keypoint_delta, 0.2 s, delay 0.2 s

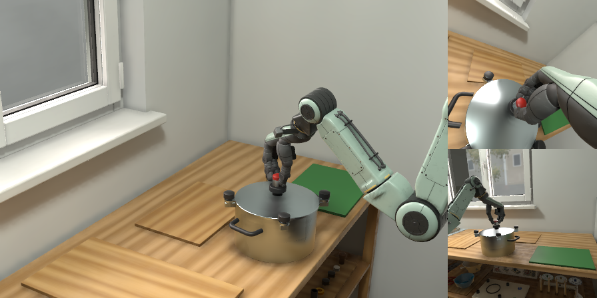R 158 680 1511, 0 100 0, -44 0 90, 20, tips 19 35 149, 31 73 150, 8 74 150, -13 51 68. Base. Camera 1662, 1 37 93, 100 -2 0

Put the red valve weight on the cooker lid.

R500503500493499514507499487t501507498i499496498m500498499r500500500 B500500500
